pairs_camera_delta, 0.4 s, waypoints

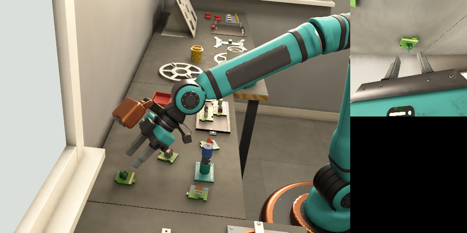R -114 112 1004, -66 74 13, 40 49 -77, 46. Camera 685, 7 -86 -51

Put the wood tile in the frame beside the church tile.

position x=-26 y=+42 z=+8 rotation rx=-0.2 ry=-0.7 rz=-0.2
